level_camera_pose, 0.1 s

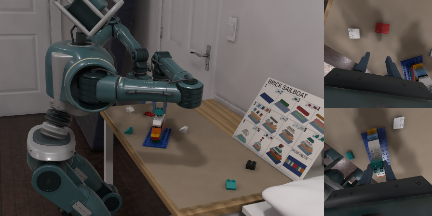R 16 514 1444, 0 100 0, 99 0 -15, 31. L -77 545 1656, 1 100 0, 75 0 -67, 46. Base. Camera 650, 2 33 94, 100 -5 0
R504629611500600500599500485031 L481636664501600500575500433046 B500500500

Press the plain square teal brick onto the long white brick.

R504630611500600500599500485021
